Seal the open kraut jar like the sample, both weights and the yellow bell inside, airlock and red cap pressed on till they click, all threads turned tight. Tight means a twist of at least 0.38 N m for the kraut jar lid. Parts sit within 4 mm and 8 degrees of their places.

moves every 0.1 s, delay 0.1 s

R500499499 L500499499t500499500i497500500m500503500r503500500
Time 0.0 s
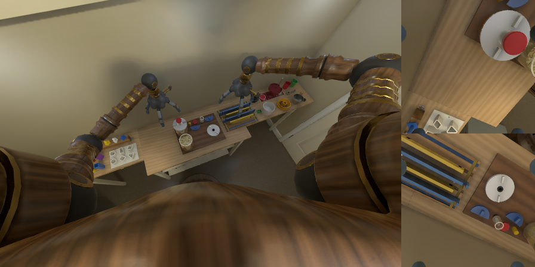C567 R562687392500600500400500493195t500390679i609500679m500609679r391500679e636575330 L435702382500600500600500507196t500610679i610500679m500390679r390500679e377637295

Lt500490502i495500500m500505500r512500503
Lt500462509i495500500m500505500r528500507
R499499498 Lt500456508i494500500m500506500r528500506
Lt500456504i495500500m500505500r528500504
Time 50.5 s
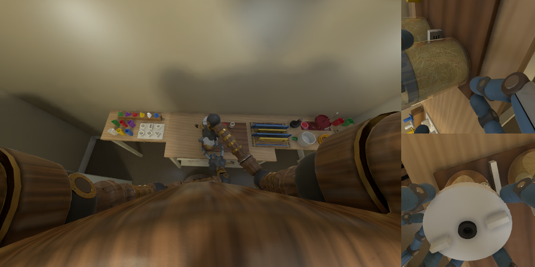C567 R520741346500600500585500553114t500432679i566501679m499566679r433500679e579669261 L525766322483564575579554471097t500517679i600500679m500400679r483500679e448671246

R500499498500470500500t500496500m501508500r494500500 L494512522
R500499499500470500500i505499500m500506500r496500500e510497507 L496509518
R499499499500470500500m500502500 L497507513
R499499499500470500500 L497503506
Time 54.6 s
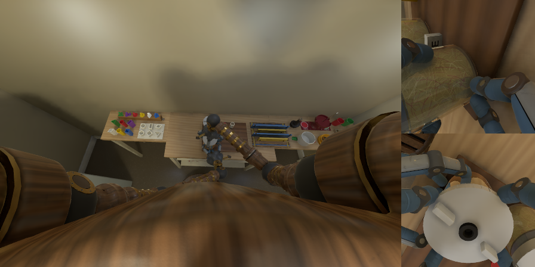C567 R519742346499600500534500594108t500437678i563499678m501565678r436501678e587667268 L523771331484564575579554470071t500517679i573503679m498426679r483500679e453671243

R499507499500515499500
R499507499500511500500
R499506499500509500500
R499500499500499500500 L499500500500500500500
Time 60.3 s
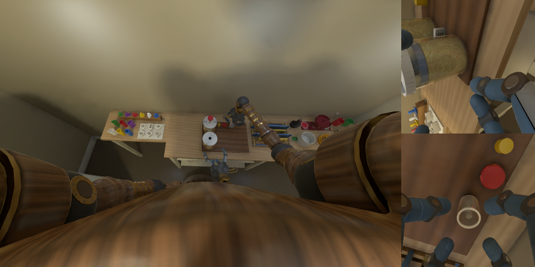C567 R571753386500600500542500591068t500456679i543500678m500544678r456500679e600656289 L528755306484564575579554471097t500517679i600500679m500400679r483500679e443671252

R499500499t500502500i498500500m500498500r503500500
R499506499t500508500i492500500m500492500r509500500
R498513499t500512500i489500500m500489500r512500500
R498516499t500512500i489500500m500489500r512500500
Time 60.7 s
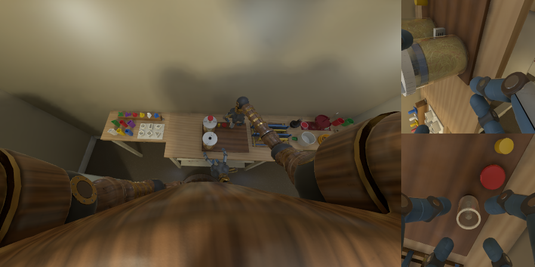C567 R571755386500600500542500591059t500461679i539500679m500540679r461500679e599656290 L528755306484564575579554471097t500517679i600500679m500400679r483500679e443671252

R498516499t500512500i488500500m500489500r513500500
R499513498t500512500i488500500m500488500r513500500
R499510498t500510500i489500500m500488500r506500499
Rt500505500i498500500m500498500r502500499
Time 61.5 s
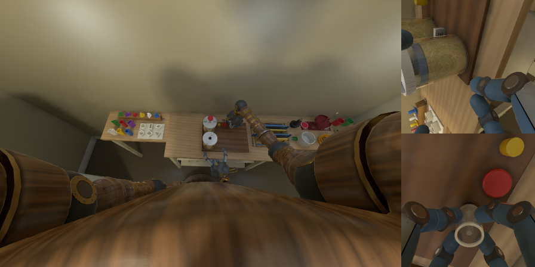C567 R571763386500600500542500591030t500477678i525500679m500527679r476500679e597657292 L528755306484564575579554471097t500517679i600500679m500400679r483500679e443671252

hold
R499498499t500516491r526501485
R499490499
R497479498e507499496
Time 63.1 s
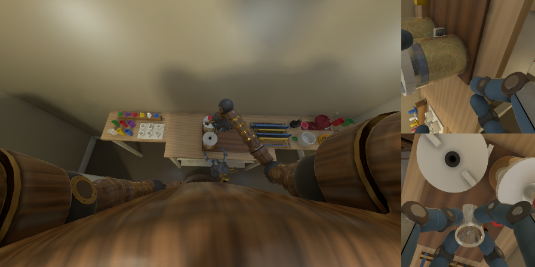C567 R532720355500600501542499591029t500478678i525499678m500527679r476500679e589666269 L528754306484564575579554471097t500517679i600500679m500400679r483500679e443671252

R466495473
R473505478
R482511484t500513493i478503488m499477487r523501488
R490513491t500510495i482503491m499481490r518502491
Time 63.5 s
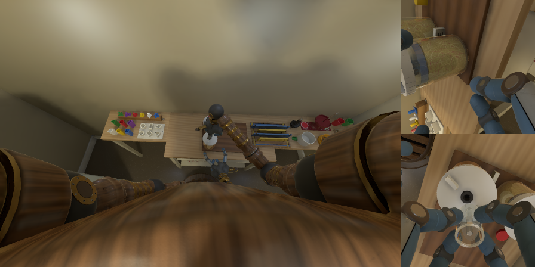C567 R520721346500600500542500591029t500478678i525500678m500527679r476500679e587667268 L528754306484564575579554471097t500517679i600500679m500400679r483500679e443671252

R495509496t500511494i481503490m500479489r520502490
Rt500510495i482502491m500480490r519502490
hold
hold
R499500499
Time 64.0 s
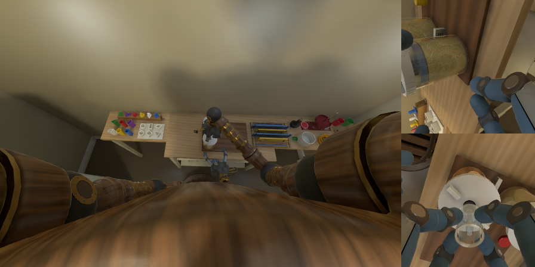C567 R519723345500600500542500591030t500477678i525500678m500527679r476500679e586667267 L528754306484564575579554471097t500517679i600500679m500400679r483500679e443671252

R499503499
R499505499
R499505499
R499505499
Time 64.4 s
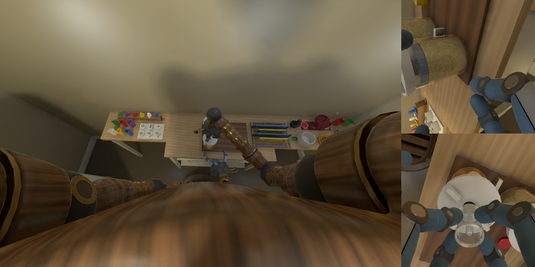C567 R519725345500600500542500591030t500477678i525500678m500527679r476500679e586667267 L528754306484564575579554471097t500517679i600500679m500400679r483500679e443671252

R499505499
R499505499
R499504499
R499505499
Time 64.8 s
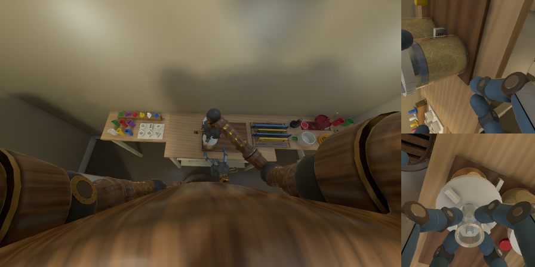C567 R519727345500600500542500591030t500477678i525500678m500527679r476500679e587667267 L528754306484564575579554471097t500517679i600500679m500400679r483500679e443671252

R499505499
R499504498
R499499499
R499499499t500512494i480503489m501477488r521503489
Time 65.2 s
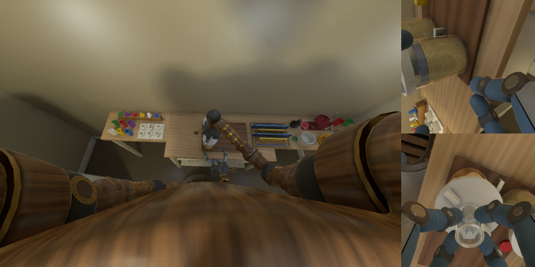C567 R519729345500600500542500591030t500477678i525500678m500527679r476500679e587667268 L528754306484564575579554471097t500517679i600500679m500400679r483500679e443671252

hold
hold
Rm500477487
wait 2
R499502499
R499504499
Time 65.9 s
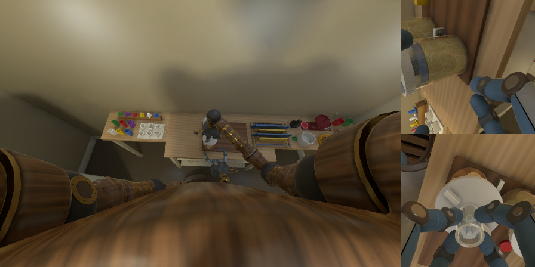C567 R519729345500600500542500591030t500478678i525500678m500527678r476501679e587667267 L528754306484564575579554471097t500517679i600500679m500400679r483500679e443671252

R499507499t500512493i478503488m500475486r523502487
R499510499t500514492i476503487m500473485r525502486
R499512499t500516491i475500486m500474486r527499485
R499514499
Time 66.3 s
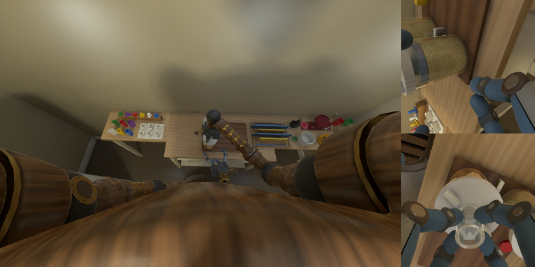C567 R519730346500600500542500591029t500478677i524500678m500527678r476500678e587667268 L528755307484564575579554471097t500517679i600500679m500400679r483500679e443671253

R499515499
hold
hold
R499507499
R499502499
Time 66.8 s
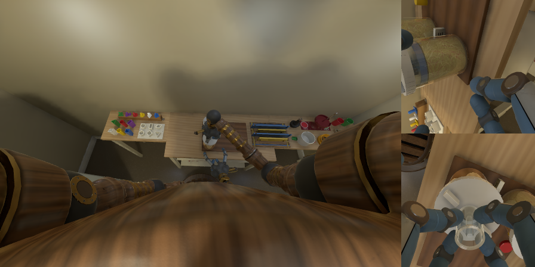C567 R519730346500600501542499591029t500478677i524500677m500527678r476500678e587667269 L528755307484564575579554471097t500517679i600500679m500400679r483500679e443671253

R499499499499500500500
R499497499
R499497499
hold
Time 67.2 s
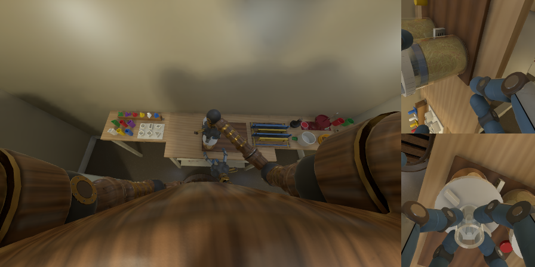C567 R519729345500600499542500591029t500478678i524499678m500527678r476499679e587667267 L528754306484564575579554471097t500517679i600500679m500400679r483500679e443671252

hold
hold
R499499499
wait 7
Rt500515491i476501486m500475487r526501485
Rt500507497i488500495m500488495r513500494
Rt500499500i500500501m500499500r500500501
Ri501500500m500501500r499500500
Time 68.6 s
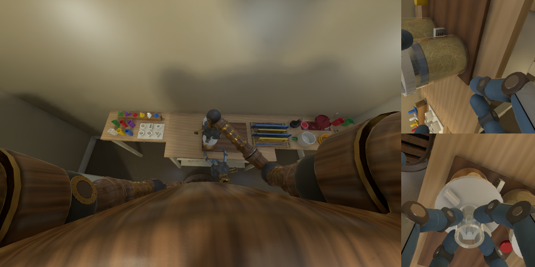C567 R519729345500600500542500591030t500477678i525499678m500527678r475499679e587667268 L528754306484564575579554471097t500517679i600500679m500400679r483500679e443671252

Rt500499499i501500499m500502499r499500499
Rt500499499i502500499m500502499r499500499
Rt500497499i503500499m500503499r497500499
Rt500489500i509501500m500509500r489500499
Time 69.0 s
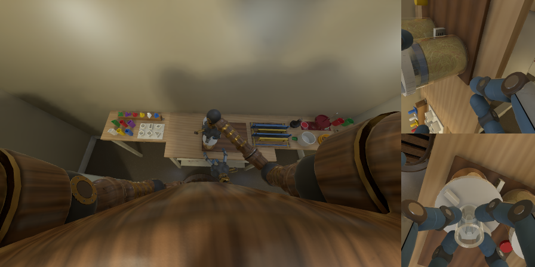C567 R519729345500600500542500591035t500475678i527499678m500530678r473499679e587667268 L528754306484564575579554471097t500517679i600500679m500400679r483500679e443671252

Rt500488501i510501501m500509501r489501500
Rm500506501
Rm500501501
R499490499r499500500
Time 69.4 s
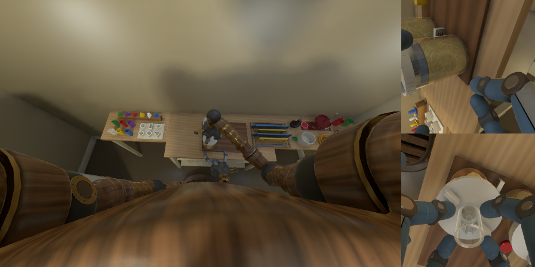C567 R519729345500600500542500591055t500463678i537500679m500538678r463500679e587667268 L528754306484564575579554471097t500517679i600500679m500400679r483500679e443671252

R500475499
R506465507500493500500
R517463518499482501500
R526475529499474502500
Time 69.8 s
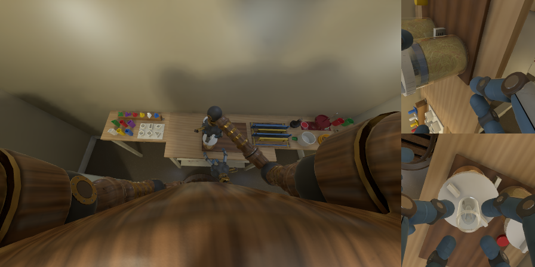C567 R521718348500600500535501594055t500462678i537500679m500537679r462500679e588666272 L528754306484564575579554471097t500517679i600500679m500400679r483500679e443671252

R533493538499470503500
R534510542500468503500
R531521543500467504500
R528527541501467504500
